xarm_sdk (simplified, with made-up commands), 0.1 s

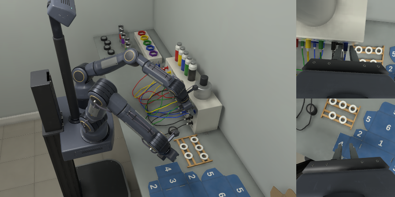R 391 -459 160, 41 22 -88, 47 -88 0, 23. L 612 -186 160, 46 0 -89, -1 -100 0, 24. Base. Camera 19 -1293 1301, 22 73 -65, 96 -29 0
right.set_servo_cartesian([390.7, -458.7, 159.6, -179.9, -28.0, 28.1])
right.set_gripper_position(182)
left.set_servo_cartesian([612.3, -186.1, 159.7, -179.8, -27.6, -0.5])
left.set_gripper_position(189)
base.move(0.0, 0.0, 0.0)

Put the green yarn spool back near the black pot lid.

right.set_servo_cartesian([390.9, -458.8, 159.4, -179.9, -28.0, 28.1])
left.set_servo_cartesian([611.4, -186.6, 161.8, -179.8, -27.5, -0.5])
base.move(-0.2, 0.0, 0.0)
